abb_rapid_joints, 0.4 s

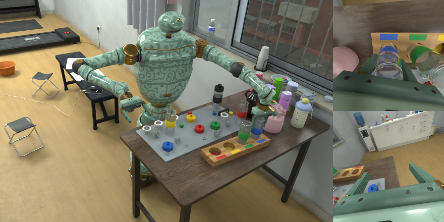R joints 70 83 -75 129 12 -36 -88, 558 -311 975, 92 25 -30, 26 -97 -1, 110. L joints 93 28 -76 35 112 -108 38, 670 365 868, 0 0 -100, -3 -100 0, 61. Torso joints 246. Base. Camera 1799 -671 1840, -78 32 -54, 34 94 6
T_ROB_R: MoveAbsJ [70.4,83.4,-75.3,129.3,11.7,-36.3,-88.2], vmax, fine, tool0;
T_ROB_R: g_MoveTo 110.0;
T_ROB_L: MoveAbsJ [93.0,28.4,-75.7,34.8,112.1,-108.2,38.1], vmax, fine, tool0;
T_ROB_L: g_MoveTo 61.3;
Set_torso [245.9];
Set_base [0.0,0.0,0.0];

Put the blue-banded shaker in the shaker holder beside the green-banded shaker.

T_ROB_L: MoveAbsJ [93.1,28.1,-75.7,34.3,112.0,-108.2,37.9], vmax, fine, tool0;
T_ROB_L: g_MoveTo 84.3;
Set_base [0.1,0.2,0.0];
